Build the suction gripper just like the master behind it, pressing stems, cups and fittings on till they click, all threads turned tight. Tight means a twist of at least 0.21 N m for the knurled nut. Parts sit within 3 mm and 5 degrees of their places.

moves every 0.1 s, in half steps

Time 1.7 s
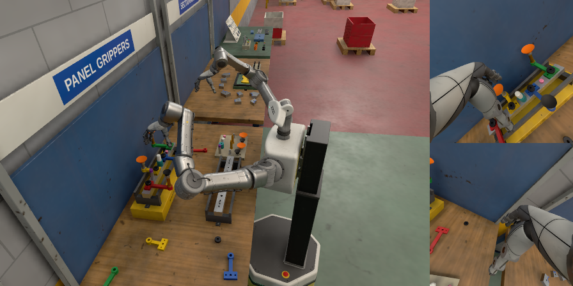C536 R472700663500600500407500537103t509490633i525612635m507613635r489613631e561696687 L418707534500600500593500463104t509510633i525388635m506387635r489387631e464701450

R503498499 L503498499
R503496499 L503496499
R503490499e496492500 L503488499e498492503
R501480498e496482500 L503480499e498482503
R502470497e496472500 L503470499e498472503
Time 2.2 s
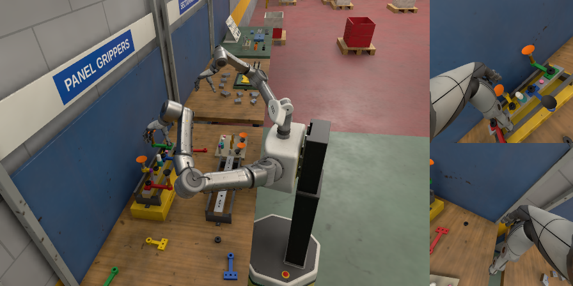C536 R472698663500600500407500537103t509490633i525612635m507613635r489613631e561694687 L418705534500600500593500463104t509510633i525388635m506387635r489387631e464699450

R504460498e496464500 L502462497e498466503
R503452499e494458499 L502452497e497460505
R503446499e492454498 L503446499e496456507
R501446498e493452496 L503444499e496452507
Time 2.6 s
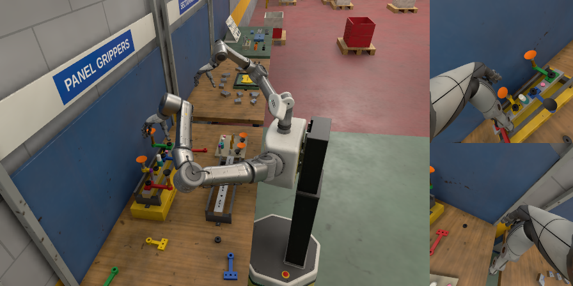C536 R472689663500600500407500537103t509490633i525612635m507613635r489613631e560685687 L418696534500600500593500463104t509510633i525388635m506387635r489387631e464690450

R503450499e494454499 L503452499e498456503
R503452499e496456500 L503454499e498456503
R503454499e496458500 L503454499e498458503
R503454499e496458500 L501452498e497458505
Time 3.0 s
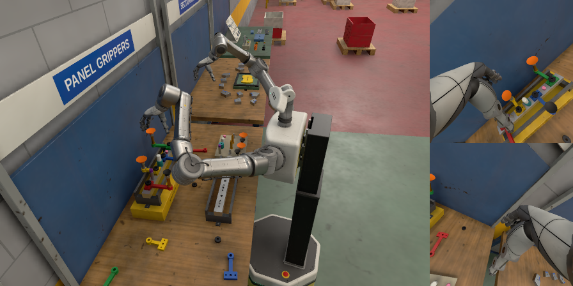C536 R472679663500600500407500537103t509490633i525612635m507613635r489613631e560675687 L418686534500600500593500463104t509510633i525388635m506387635r489387631e464680450

R504454498e496458500 L501454498e498458503
R502456497e496458500 L503456499e498458503
R501454498e496458500 L504456498e498458503
R503456499e496458500 L504456498e498460503
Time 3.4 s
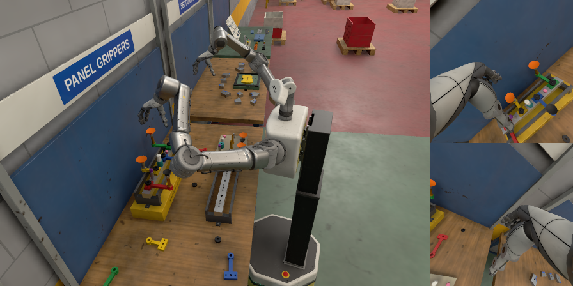C536 R472670663500600500407500537103t509490633i525612635m507613635r489613631e560666687 L418676534500600500593500463104t509510633i525388635m506387635r489387631e464671450

R503454499e496458500 L503454499e497460505
R503456499e496458500 L503456499e497460505
R503456499e496458500 L503456499e498458503
R504456498e496458500 L501456498e498458503
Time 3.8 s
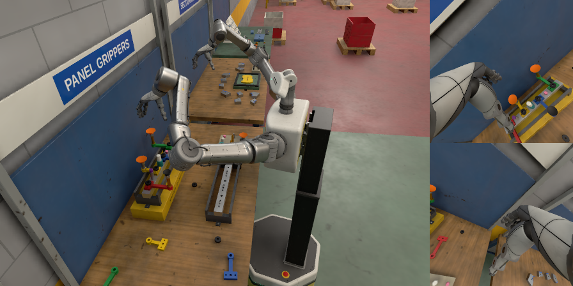C536 R472661663500600500407500537103t509490633i525612635m507613635r489613631e560657687 L418667534500600500593500463104t509510633i525388635m506387635r489387631e464662450

R504454498e496458500 L503454499e498458503
R503454499e494458499 L503456499e497460505
R503456499e494460499 L503456499e498460503
R501460498e496460500 L501458498e498462503
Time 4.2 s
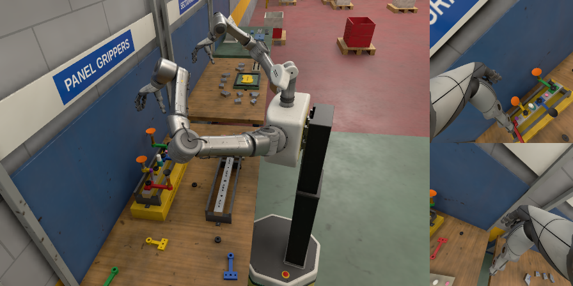C536 R472651663500600500407500537103t509490633i525612635m507613635r489613631e560648687 L418658534500600500593500463104t509510633i525388635m506387635r489387631e464653450

R501458498e496460500 L504458498e496462502
R504454498e496458500 L504454498e497458505
R504454498e496458500 L503454499e497458505
R504456498e496460500 L503456499e498460503
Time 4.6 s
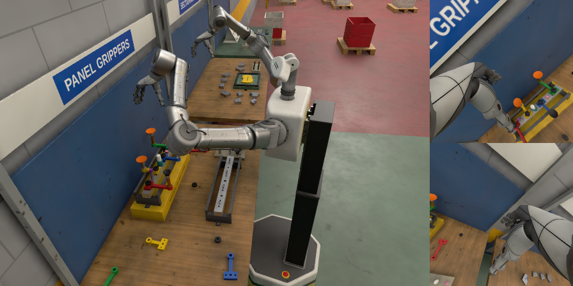C536 R472643663500600500407500537103t509490633i525612635m507613635r489613631e560639687 L418649534500600500593500463104t509510633i525388635m506387635r489387631e464644450

R503462499e496462500 L503462499e496464502
R503470499e498466503 L503470499e498466499
R503478499e497476501 L503480499e497476501
L504488498
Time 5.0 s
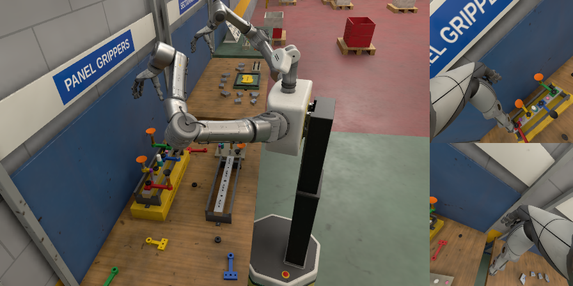C536 R472636663500600500407500537103t509490633i525612635m507613635r489613631e561632688 L418643534500600500593500463104t509510633i525388635m506387635r489387631e464637449

hold
hold
hold
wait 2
R502496497
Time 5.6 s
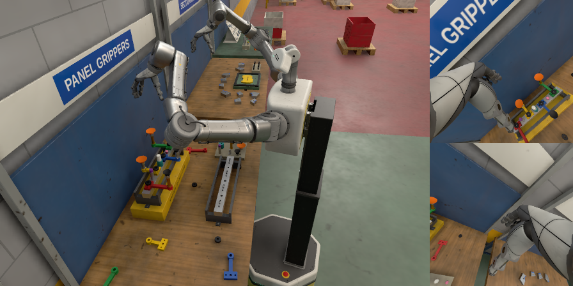C536 R472636663500600500407500537103t509490633i525612635m507613635r489613631e561632687 L418643534500600500593500463104t509510633i525388635m506387635r489387631e464636450

R503498490496500502500
R502500480491498504500e502500501 L501498498
R504502470484498504500e508498502
R505502459476498505500e510498503
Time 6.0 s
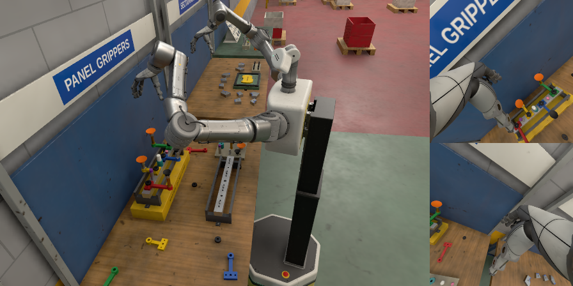C536 R472636659498600494407501536103t509490633i525612635m507613635r489613631e562631688 L418643534500600500593500463104t509510633i525388635m506387635r489387631e464636449

R506502446468500507500e513502505
R507502435459500507500e519502507
R514498425450502506500e524502507
R518490418440504504500e528502507
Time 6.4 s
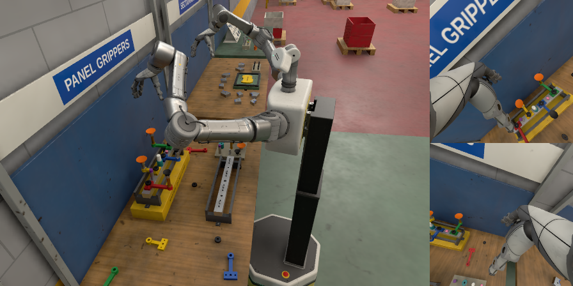C536 R473637645494594467407506536103t509490633i525612635m507613635r489613631e567631689 L418643534500600500593500463104t509510633i525388635m506387635r489387631e464636449

R522482414431508499500e531502506
R526470416420514495500e535504507
R524458422411518490500e542504508
R522444434402524482500e542504508
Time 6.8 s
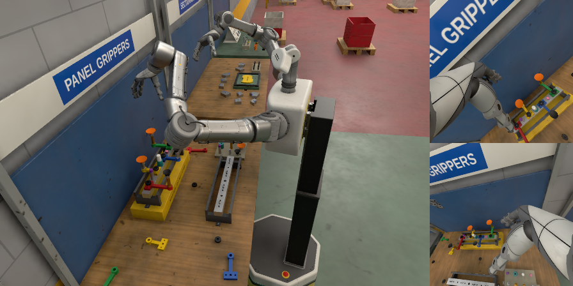C536 R477630626491564423411529534103t509490633i525612635m507613635r489613631e575631690 L418643534500600500593500463104t509510633i525388635m506387635r489387631e464636450

R516432452395530474500e543504506
R506424478386536466500e547508506
R492422509378542459500e551506504
R477430547375548453500e551508504
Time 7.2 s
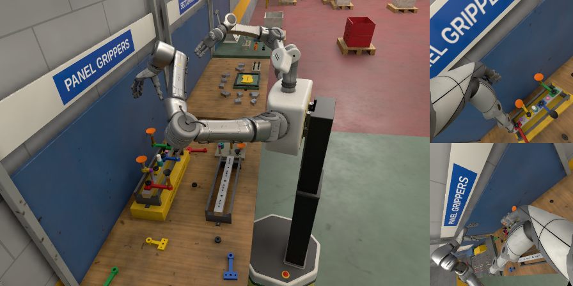C536 R477613619475495403429569515103t509490633i525612635m507613635r489613631e585632692 L418643534500600500593500463104t509510633i525388635m506387635r489387631e464636449

R467448585370552446500e552510502
R461478619368556440500e553510500
R459516647367560435500e554510499
R466558667367564435500e555510497
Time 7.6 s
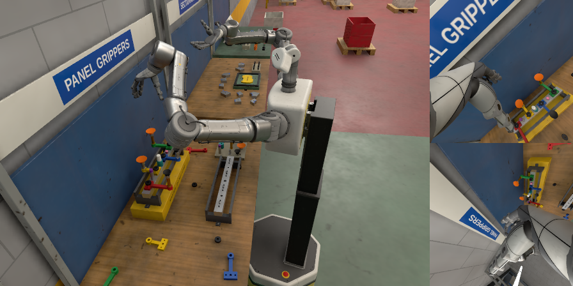C536 R467605644430445455460583461103t509490633i525612635m506613635r489613631e597633692 L418643534500600500593500463104t509510633i525388635m506387635r489387631e464636449

R482600679366568432500e556512495
R503634682368570433500e552510493
R529654681368574437500
R558664672369578443500
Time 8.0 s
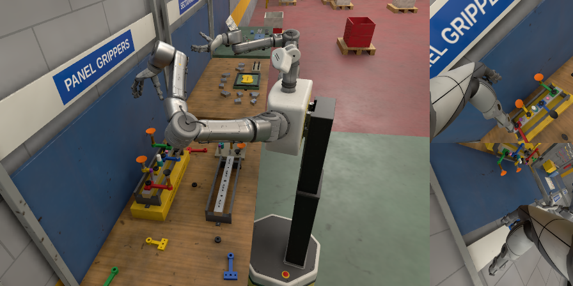C536 R466632686409484538459539418103t509490633i525612635m507613635r489613631e609635690 L418643534500600500593500463104t509510633i525388635m506387635r489387631e464636450

R582668654372580449500
R602664628378580455500
R611654599387580460500
R617640565395576465500
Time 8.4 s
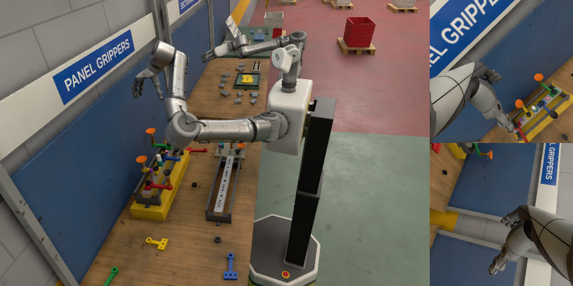C536 R486669715447558562421491440103t509490633i525612635m507613635r489613631e619638688 L418642534500600500593500463104t509510633i525388635m506387635r489387631e464636450

R612624537407572469500
R605608514418564471500
R592590497429556475500
R579572488439548478500e516510496
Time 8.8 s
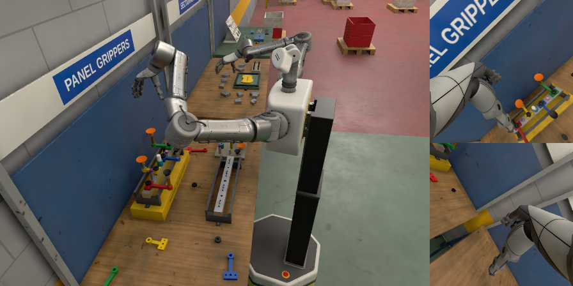C536 R509695718485594529401487491103t509490633i525612635m506613635r489613631e626638685 L418642534500600500593500463104t509510633i525388635m506387635r489387631e464636450

R566556482451540481500
R549538482462530485500
R536526486474520489500
R520512489485512494500
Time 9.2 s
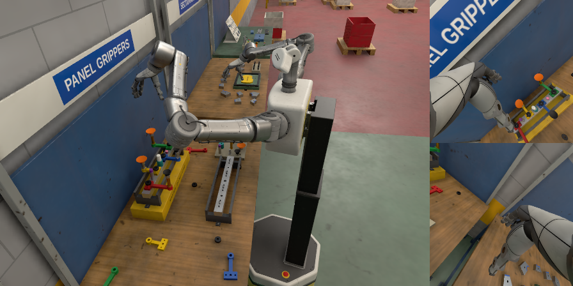C536 R521705714499600502401498516103t509490633i525612635m506613635r489613631e630640684 L418642534500600500593500463104t509510633i525388635m506387635r489387631e464636450

hold
hold
hold
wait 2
R502496497
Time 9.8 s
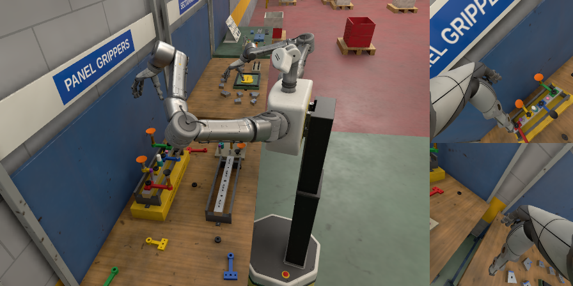C536 R522705714500600500402500518103t509490633i525612635m506613635r489613631e630640684 L418642534500600500593500463104t509510633i525388635m506387635r489387631e464636450

R503494495
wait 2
R501498498
hold
Lr500502500
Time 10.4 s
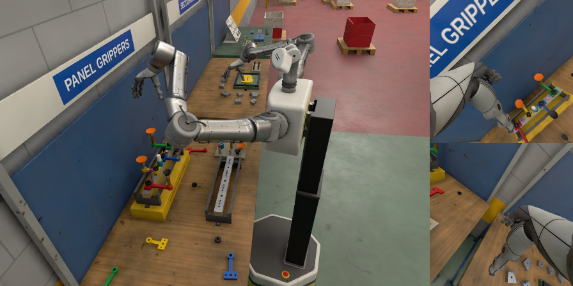C536 R522705713500600500402500518103t509490633i525612635m506613635r489613631e630640684 L418642534500600500593500463104t509510633i525388635m506387635r489387631e464636450

Lr499521500
Li501500500r499555485
Lr500563458
Lr501544444
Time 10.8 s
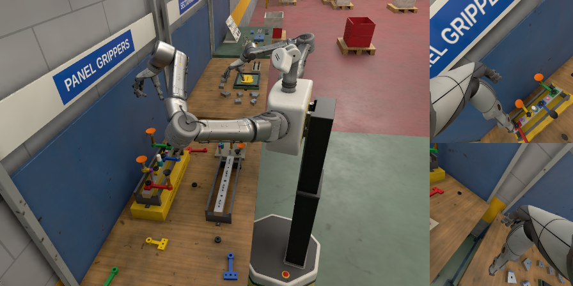C536 R522705713500600500402500518103t509490633i525612635m507613635r489613631e630640684 L418642534500600500593500463104t509510633i526388635m506387635r488450603e464636450

Lr502516457
hold
Lr501500494
Lr500500498 B500501500
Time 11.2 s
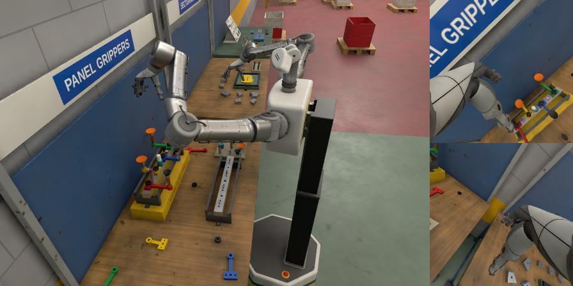C536 R522705713500600500402500518103t509490633i525612635m506613635r489613631e630640684 L418642534500600500593500463104t509510633i526388635m506387635r490457572e464636450

B497506499
B493517497
B488530496
B483542494
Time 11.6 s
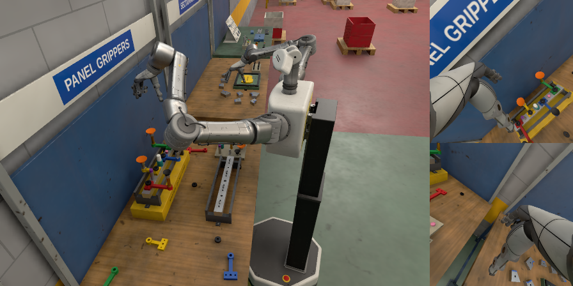C536 R523706706500600499402500519103t509490633i525612635m506613635r489613631e631640676 L418642528500600499593500462104t509510633i526388635m506387635r489457572e463637443

B479551493
B477557492
B476560492
B476560491
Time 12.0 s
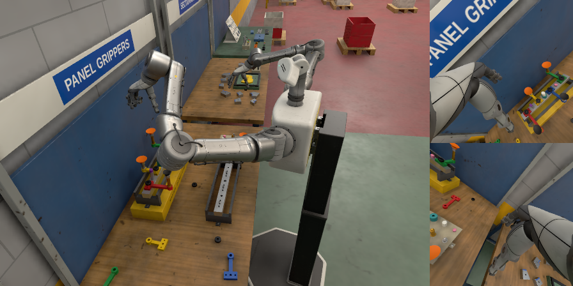C536 R527705679500600500402500521103t509490633i525612635m507613635r489613631e634640651 L418642503500600500592500460104t509510633i526388635m506387635r489457572e461637421

B477557491
B479551492
B482543494
B486533496
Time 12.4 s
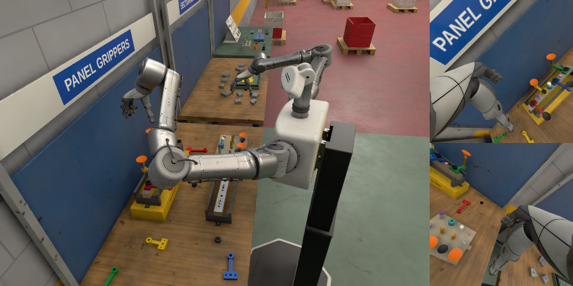C536 R530704658500600500403500523103t509490633i525612635m507613635r489613631e637640626 L417643485500600500591500458104t509510633i526388635m506387635r489457572e458636401

B492521498
hold
hold
hold
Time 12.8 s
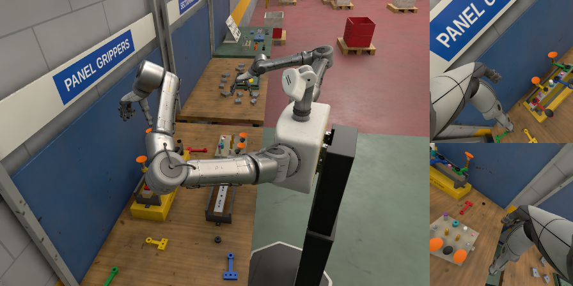C536 R530705656500600500403500523103t509490633i525612635m506613635r489613631e636640620 L417643483500600500591500458104t509510633i526388635m506387635r489457572e457637396

hold
hold
hold
hold
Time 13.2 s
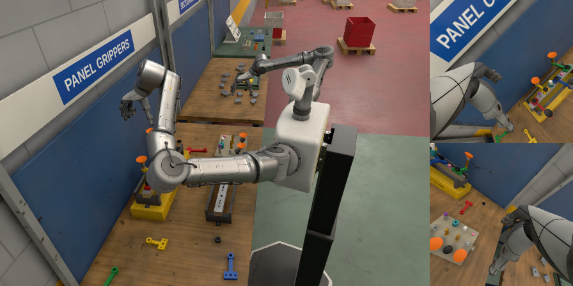C536 R531705655500600500403500523103t509490633i525612635m507613635r489613631e637640620 L417642482500600500591500458104t509510633i526388635m506387635r489457572e458636396

hold
hold
hold
L503500495t500498501i500501500
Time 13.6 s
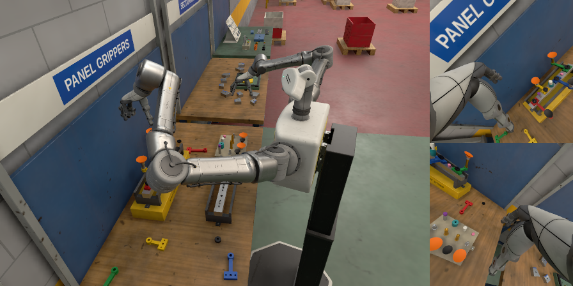C536 R530705656500600500403500523103t509490633i525612635m506613635r489613631e637640620 L417643483500600500591500458104t509510633i526388635m506387635r489457572e458637396

L497514482t501494501i500504501m500504500
L488532468t501491501i500508501m500507500
L480556451t502490500i500510500m500510500
L472572440t501493500i500511500m500511500
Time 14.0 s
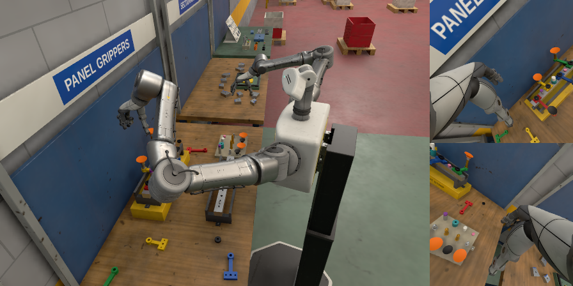C536 R530705656500600500403500523103t509490633i525612635m507613635r489613631e637640620 L414651476500600500591500458086t510499636i526398636m506396635r489457572e460640390

L467584433500498500500i500509499m500511500
L468590428t501498499i500504500m500505500
L467592425500498500500i500504500m500505500
L466592427500496500500t501496500i500503500m500504500
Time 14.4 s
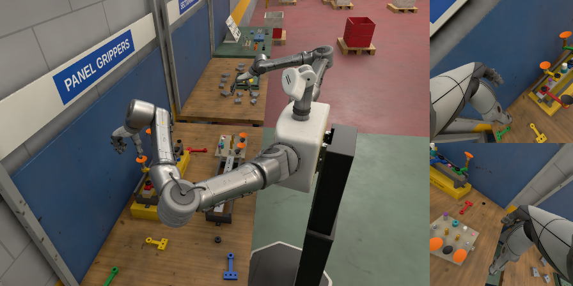C536 R530705656500600500403500523103t509490633i525612635m506613635r489613631e637640620 L407670461500600500591500459075t511496634i526405636m506405635r489457572e467648376

L466590427
L468592428502496501500t501497500e537516457
L466592427502496501500t500500499e537510459
L466592427500496500500t500493500i500504500m500504500r500500499
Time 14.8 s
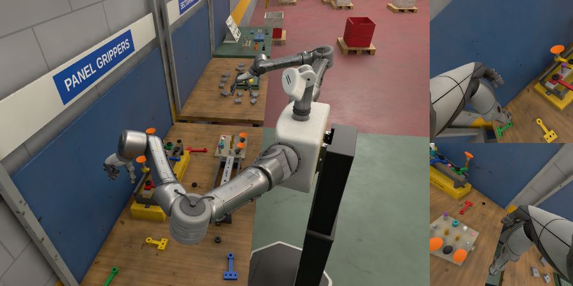C536 R530705656500600500403500523103t509490633i525612635m506613635r489613631e637640620 L399690447500600500592500461070t511493634i526407635m506407635r489457572e475651366

L468592428500496500500t500499500i500501500m501500500r500499500
L468594428499496502500t500497500i500501500m500501500
L468592428499496502500t500501500i500498500m500498500
L467592430500496500500
